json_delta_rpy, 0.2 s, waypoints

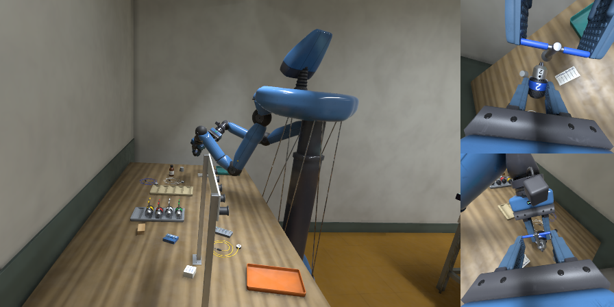R 496 378 255, -27 81 -52, 74 52 43, 53. L 495 445 182, 59 -13 -79, -73 -51 -46, 34. Base. Camera -1167 1093 664, 85 -47 -25, -46 -88 10

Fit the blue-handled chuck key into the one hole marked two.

{"right": {"position": {"x": -8.2, "y": 19.0, "z": -9.4}, "rotation": {"roll": 0.1, "pitch": -0.1, "yaw": -0.3}, "grip": 0.46}, "left": {"position": {"x": 0.3, "y": -0.1, "z": 1.1}, "rotation": {"roll": 0.0, "pitch": -0.2, "yaw": 0.0}, "grip": 0.24}, "base": {"forward": 0.0, "left": -0.1, "turn_left": 0.0}}
